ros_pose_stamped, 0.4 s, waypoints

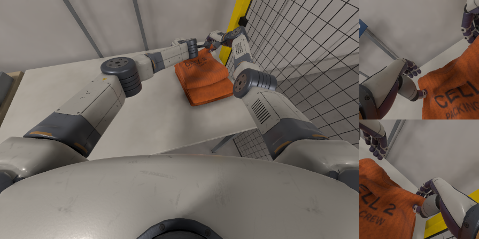R 853 -180 943, 35 19 -92, 80 44 40, 25, tips 15 28 124, 21 67 125, 4 68 125, -13 64 122, -28 66 109. L 794 -4 944, 37 12 -92, -87 -28 -39, 50, tips 15 -15 124, 21 -79 125, 4 -79 125, -12 -80 122, -28 -82 109. Base. Head 0 63. Camera 113 0 1409, 45 0 -89, 0 -100 0
right_pose: {position: {x: 0.8526, y: -0.1804, z: 0.9433}, orientation: {x: 0.498, y: 0.843, z: 0.174, w: 0.103}}
right_gripper: {position: 0.0251}
right_thumb: {thumb_x: 0.0153, thumb_y: 0.0275, thumb_z: 0.1239}
right_index: {index_x: 0.0208, index_y: 0.0674, index_z: 0.1249}
right_middle: {middle_x: 0.0039, middle_y: 0.0679, middle_z: 0.1247}
right_ring: {ring_x: -0.0127, ring_y: 0.0637, ring_z: 0.1217}
right_little: {little_x: -0.0279, little_y: 0.0658, little_z: 0.1090}
left_pose: {position: {x: 0.7943, y: -0.0038, z: 0.9437}, orientation: {x: -0.792, y: 0.577, z: -0.117, w: 0.164}}
left_gripper: {position: 0.0497}
left_thumb: {thumb_x: 0.0146, thumb_y: -0.0146, thumb_z: 0.1245}
left_index: {index_x: 0.0207, index_y: -0.0794, index_z: 0.1251}
left_middle: {middle_x: 0.0039, middle_y: -0.0792, middle_z: 0.1252}
left_ring: {ring_x: -0.0123, ring_y: -0.0799, ring_z: 0.1217}
left_little: {little_x: -0.0279, little_y: -0.0820, little_z: 0.1093}
base: {forward: 0.0000, left: 0.0000, turn_left: 0.000}
head: {pan: 0.001, tilt: 1.101}

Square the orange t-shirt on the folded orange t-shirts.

right_pose: {position: {x: 0.8527, y: -0.1813, z: 0.9435}, orientation: {x: 0.498, y: 0.843, z: 0.174, w: 0.102}}
right_gripper: {position: 0.0291}
right_thumb: {thumb_x: 0.0151, thumb_y: 0.0228, thumb_z: 0.1244}
right_index: {index_x: 0.0208, index_y: 0.0713, index_z: 0.1254}
right_middle: {middle_x: 0.0039, middle_y: 0.0700, middle_z: 0.1252}
right_ring: {ring_x: -0.0127, ring_y: 0.0662, ring_z: 0.1222}
right_little: {little_x: -0.0276, little_y: 0.0681, little_z: 0.1100}
left_pose: {position: {x: 0.7946, y: -0.0039, z: 0.9431}, orientation: {x: -0.792, y: 0.577, z: -0.117, w: 0.163}}
left_thumb: {thumb_x: 0.0145, thumb_y: -0.0144, thumb_z: 0.1247}
left_index: {index_x: 0.0206, index_y: -0.0796, index_z: 0.1251}
left_middle: {middle_x: 0.0039, middle_y: -0.0794, middle_z: 0.1252}
left_ring: {ring_x: -0.0122, ring_y: -0.0802, ring_z: 0.1217}
left_little: {little_x: -0.0279, little_y: -0.0822, little_z: 0.1093}
base: {forward: 0.0000, left: 0.0002, turn_left: 0.000}
head: {pan: 0.000, tilt: 1.098}
